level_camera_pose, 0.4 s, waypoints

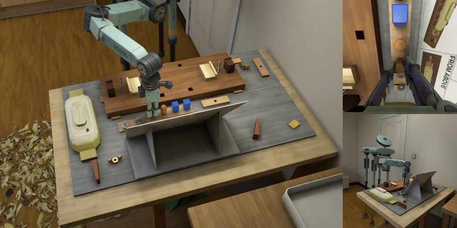R -72 1037 866, -1 100 0, 27 0 -96, 22. Base. Camera 1120, 1 78 63, 100 -1 0
R482759466499600500527500404022 B500500500

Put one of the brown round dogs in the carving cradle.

R482758466500600500528500404013
